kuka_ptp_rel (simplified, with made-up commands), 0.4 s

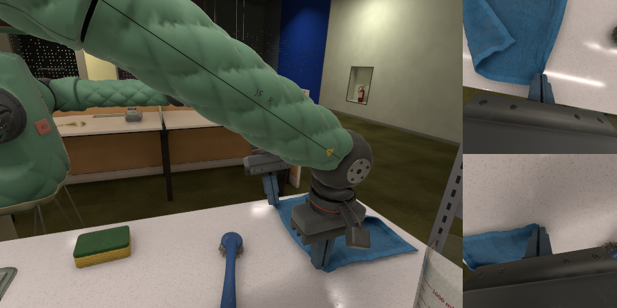R joints -33 127 2 90 132 -55 90, 741 -676 19, 5 9 -99, -100 3 -5, 2. L joints 92 -10 -94 68 -83 61 -15, 756 -463 23, 4 -43 -90, -100 2 -5, 2. Torso joints 586. Camera 467 -975 360, 30 89 -34, 95 -32 1

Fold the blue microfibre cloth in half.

R: PTP_REL {A1 0.35, A2 2.89, A3 3.65, A4 -6.42, A5 3.88, A6 -8.43, A7 -2.61}
R: GRIP(0.0)
L: PTP_REL {A1 2.33, A2 -0.14, A3 5.04, A4 -4.63, A5 3.95, A6 2.68, A7 -4.50}
L: GRIP(0.0)
